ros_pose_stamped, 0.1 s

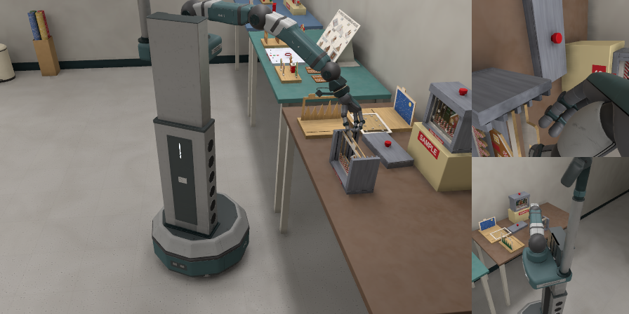R -125 -761 183, -62 -21 -75, 62 -72 -31, 21, tips 15 29 124, 21 65 126, 4 64 125. Base. Camera -1619 -867 974, 78 31 -54, 37 -93 0
pose: {position: {x: -0.1255, y: -0.7611, z: 0.1830}, orientation: {x: -0.859, y: -0.371, z: 0.351, w: 0.027}}
gripper: {position: 0.0212}
thumb: {thumb_x: 0.0149, thumb_y: 0.0285, thumb_z: 0.1242}
index: {index_x: 0.0214, index_y: 0.0650, index_z: 0.1259}
middle: {middle_x: 0.0037, middle_y: 0.0644, middle_z: 0.1252}
base: {forward: 0.0000, left: 0.0000, turn_left: 0.000}

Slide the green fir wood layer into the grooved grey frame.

pose: {position: {x: -0.1230, y: -0.7591, z: 0.2257}, orientation: {x: -0.863, y: -0.368, z: 0.345, w: 0.028}}
gripper: {position: 0.0209}
thumb: {thumb_x: 0.0149, thumb_y: 0.0283, thumb_z: 0.1238}
index: {index_x: 0.0214, index_y: 0.0649, index_z: 0.1259}
middle: {middle_x: 0.0037, middle_y: 0.0639, middle_z: 0.1250}
base: {forward: -0.0002, left: 0.0000, turn_left: 0.000}
